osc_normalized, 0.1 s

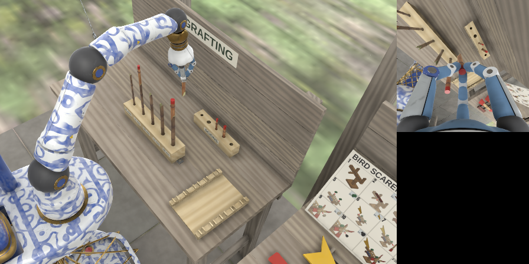R 617 133 1126, 15 1 -99, 46 -88 6, 8, tips 0 -13 146, 9 5 146, -10 6 146. Base. Camera 37 -704 2067, 39 49 -78, 82 -58 4

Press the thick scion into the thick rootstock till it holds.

[-0.114, 0.035, 0.016, 0.010, 0.009, -0.012, 0.93, 0.000, 0.000, 0.000, 0.000, 0.000, 0.000, 0.000, 0.000, 0.000, 0.000, 0.000, 0.000]
